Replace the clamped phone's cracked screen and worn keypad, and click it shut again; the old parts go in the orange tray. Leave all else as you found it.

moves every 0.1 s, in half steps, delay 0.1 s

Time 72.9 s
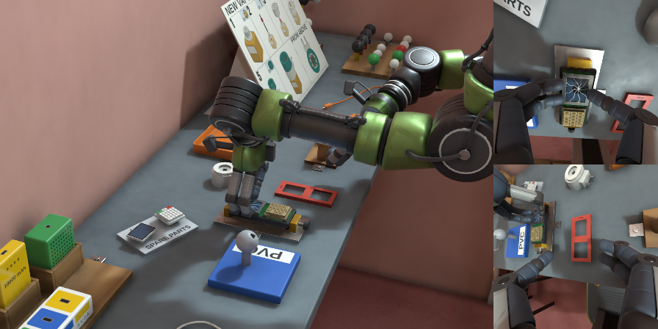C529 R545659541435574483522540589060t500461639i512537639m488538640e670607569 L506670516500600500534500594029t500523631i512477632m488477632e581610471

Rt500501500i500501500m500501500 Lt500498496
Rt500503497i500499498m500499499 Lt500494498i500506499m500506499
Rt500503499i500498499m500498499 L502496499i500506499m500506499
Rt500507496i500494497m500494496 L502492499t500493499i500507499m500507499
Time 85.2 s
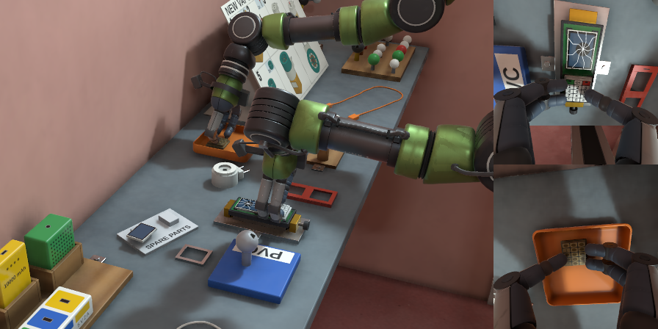C529 R488675588484598506534500594025t500479629i512521631m488521631e584594581 L518669511497600508535494594022t500520629i512481631m488481631e596612465

L504502499486500492500
L503502501
L501502502
hold
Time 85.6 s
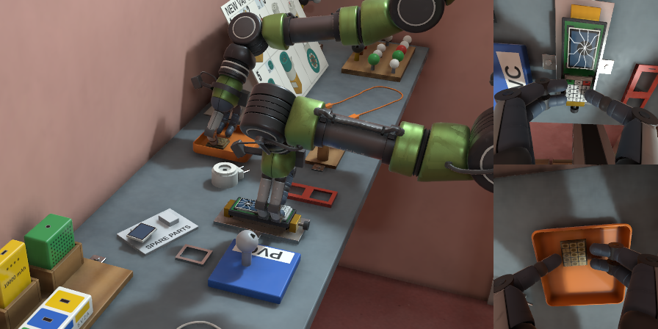C529 R488675588484598506534500594038t500472629i512527631m488527631e584594581 L518669511501600502535498594022t500520629i512481631m488481631e595612466

L503500501498500501500
hold
hold
L502500499
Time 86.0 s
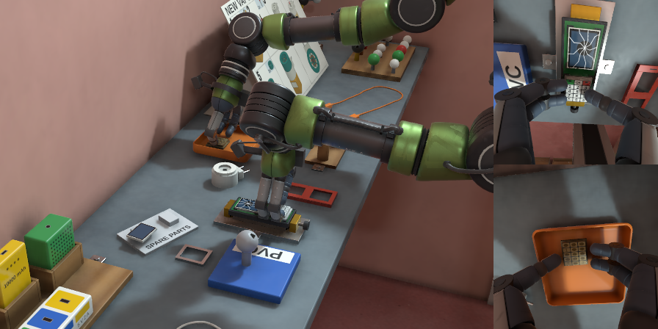C529 R489675588484598506534500594038t500472629i512527631m488527631e584594581 L518669511501600501534499594022t500520629i512481631m488481631e594612466

hold
hold
hold
R503496501
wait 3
R504480499 Lt500494497i500505498m500504498
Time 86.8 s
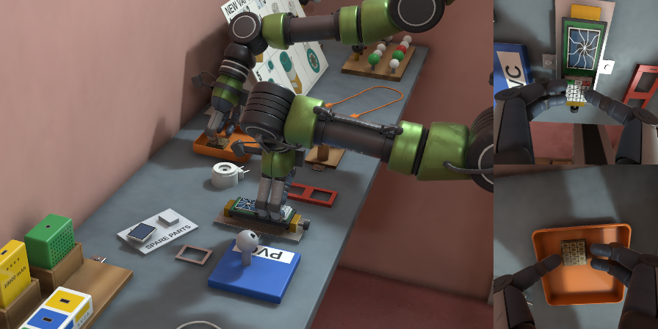C529 R489675588484598506534500594038t500472629i512527631m488527631e584594581 L518669511501600501535499594022t500520629i512481631m488481631e594612466

R505460496 Lt500498499i500502499m500501499
R507442484500500504500 Lt500501500i500499500m500499500
R511436468499500509500t500504500i500496500m500496500 L500496500t500502500i500498500m500498500
R518440437498500516500t500502499i500498499m500498499 L493482498501492504500t500504500i500496500m500496500
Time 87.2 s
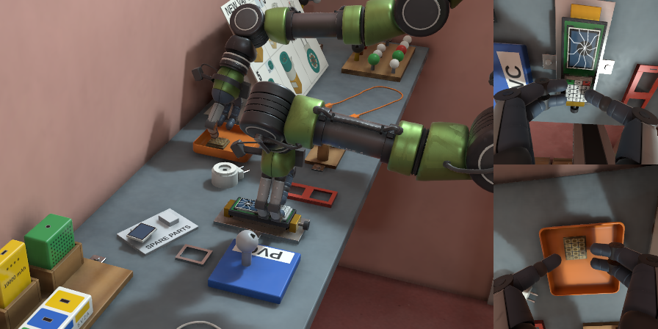C529 R489669587483598506534500594038t500472629i512527631m488527631e586596581 L518669511501600501535499594023t500520629i512481631m488481631e594612466

R528446406496498523500t500503500i500497500m500497500 L481466495505482507500t500505500i500495500m500495500
R535458381493498526500t500502499i500498499m500498499 L452456487511460517500t500505500i500495500m500495500
R539468369492498529500t500505498i500496499m500496499 L423458478516438526500t500502501i500498500m500498500
R538478365490498523500t500501500i500499500m500499500 L396466474524420534500
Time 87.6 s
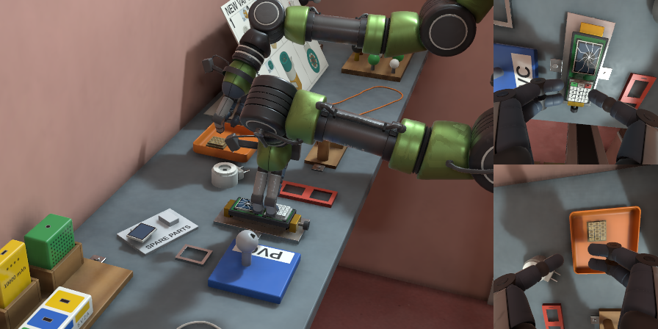C529 R492661573471596504533506594031t500475629i512524630m488524630e598603575 L514665510496600504523497597033t500526629i512476631m488475631e595612466

R537486363489498517500t500503499i500497499m500497499 L380476472528410534500
R534492362489498500500t500498502i500501501m500501501 L368486470528406528500
R534496360492498484500 L363494467525404516500
R532502361495498470500t500498501i500501501m500501501 L359500469515402494500
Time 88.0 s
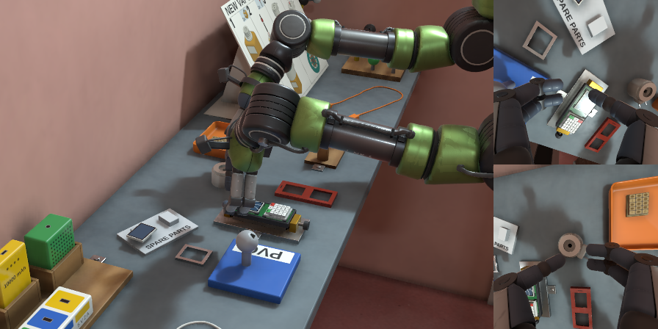C529 R498659551465594499532513594028t500477629i512522630m488522630e609608569 L495661505476597511477484596033t500526630i512475631m488475631e597612465

R530506362498500462500 L358506471510404475500
R530514366500500457500 L361516475503406463500
R528518373503500458500 L369522478499410460500
R525520394505500464500 L394526481497422465500
